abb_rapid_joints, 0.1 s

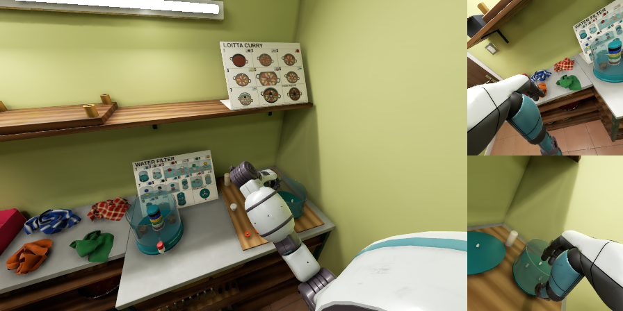R joints 23 22 3 109 -35 -113 67, 559 -544 174, 0 -27 -96, -3 -96 27, 56, tips 21 19 153, 34 96 155, 9 96 155. L joints 22 64 -8 129 50 -81 38, 550 370 287, 0 0 -100, -100 0 0, 119, tips 21 13 152, 30 -130 154, 6 -130 154. Torso joints 558. Base. Head -33 31. Camera 118 -51 761, 72 -47 -52, -55 -84 0
T_ROB_R: MoveAbsJ [22.7,21.9,3.0,109.4,-35.1,-113.3,66.9], vmax, fine, tool0;
T_ROB_R: g_MoveTo 56.4;
T_ROB_R: Set_thumb [21.2,19.4,153.1];
T_ROB_R: Set_index [34.2,95.8,154.5];
T_ROB_R: Set_middle [9.0,96.5,154.6];
T_ROB_L: MoveAbsJ [21.7,63.9,-7.8,128.9,49.5,-80.9,38.3], vmax, fine, tool0;
T_ROB_L: g_MoveTo 119.0;
T_ROB_L: Set_thumb [21.4,13.5,151.9];
T_ROB_L: Set_index [29.9,-129.6,153.6];
T_ROB_L: Set_middle [5.7,-130.1,154.5];
Set_torso [557.7];
Set_base [0.0,0.0,0.0];
Set_head [-33.1,31.1];

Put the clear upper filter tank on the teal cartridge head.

T_ROB_R: MoveAbsJ [22.8,18.6,7.6,107.4,-40.7,-110.7,64.2], vmax, fine, tool0;
T_ROB_R: g_MoveTo 56.3;
T_ROB_R: Set_thumb [20.9,19.3,153.1];
T_ROB_R: Set_middle [9.0,96.7,154.9];
T_ROB_L: MoveAbsJ [21.7,63.8,-8.0,128.9,49.5,-81.0,38.2], vmax, fine, tool0;
Set_base [-0.1,0.0,0.0];
